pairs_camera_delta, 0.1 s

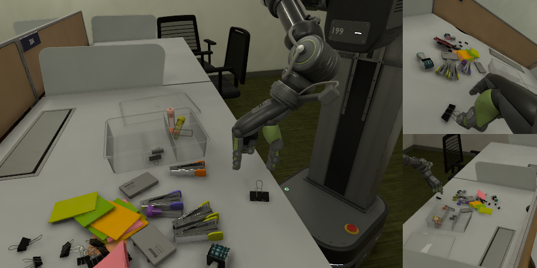R 100 56 525, 8 95 31, -99 4 15, 32, tips 16 18 113, 17 82 113, 6 50 70, -12 46 63, -26 44 58. Camera 381, -3 -87 -49

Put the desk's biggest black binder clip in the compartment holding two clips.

position x=+11 y=+28 z=+0 rotation rx=-0.1 ry=-0.4 rz=-0.2 grip=-1 thumb thumb_x=+0 thumb_y=+0 thumb_z=+0 index index_x=+0 index_y=+0 index_z=+0 middle middle_x=+0 middle_y=+0 middle_z=+0 ring ring_x=+0 ring_y=+0 ring_z=-1 little little_x=+0 little_y=+0 little_z=+0
